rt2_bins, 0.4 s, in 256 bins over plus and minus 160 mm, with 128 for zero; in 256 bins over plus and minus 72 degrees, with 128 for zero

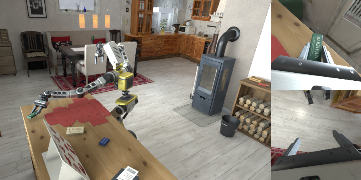R 393 -94 1110, 0 0 -100, 0 100 0, 110. L 285 887 883, -20 84 -50, 97 23 0, 40. Base. Camera -1160 1729 1795, 45 -80 -40, -86 -51 6

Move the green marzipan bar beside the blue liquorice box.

0 128 128 128 128 128 128 0 128 128 131 128 128 128 169 128 128 128
